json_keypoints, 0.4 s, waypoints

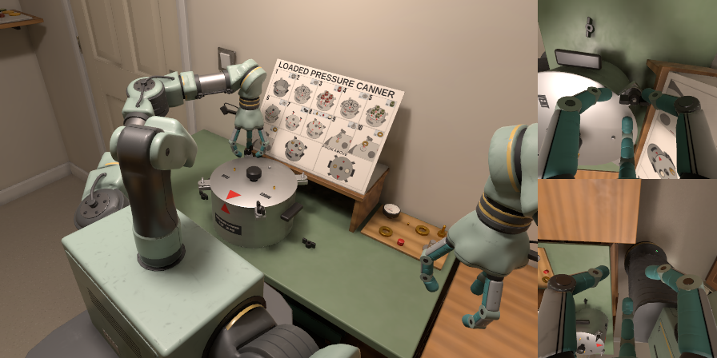R 294 -352 328, 0 0 -100, -93 36 0, 59, tips 0 -38 146, 32 19 146, -32 19 146. L 552 341 175, 0 0 -100, 73 69 0, 49, tips 0 32 147, 29 -17 147, -29 -17 146. Base. Camera -167 -365 771, 62 53 -57, 67 -74 4
{"right": {"points": [295.0, -351.8, 447.8, 331.2, -366.4, 327.7, 257.7, -337.6, 328.0], "thumb": [0.0, -37.6, 146.4], "index": [32.4, 18.6, 146.2], "middle": [-32.3, 19.2, 146.2]}, "left": {"points": [552.7, 340.6, 295.0, 577.6, 364.5, 175.0, 527.3, 316.7, 175.1], "thumb": [0.0, 31.9, 146.7], "index": [28.6, -16.8, 146.6], "middle": [-28.6, -16.5, 146.5]}, "base": [0.0, 0.0, 0.000]}

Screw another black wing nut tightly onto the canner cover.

{"right": {"points": [294.7, -352.7, 447.7, 331.0, -367.2, 327.6, 257.4, -338.4, 327.8], "thumb": [0.0, -37.6, 146.5], "index": [32.6, 18.8, 146.2], "middle": [-32.6, 19.4, 146.2]}, "left": {"points": [566.4, 328.5, 310.1, 592.2, 353.6, 190.2, 540.7, 303.8, 190.1], "thumb": [0.0, 34.5, 146.9], "index": [28.9, -16.9, 146.7], "middle": [-29.0, -16.8, 146.4]}, "base": [0.0, -0.1, -0.001]}
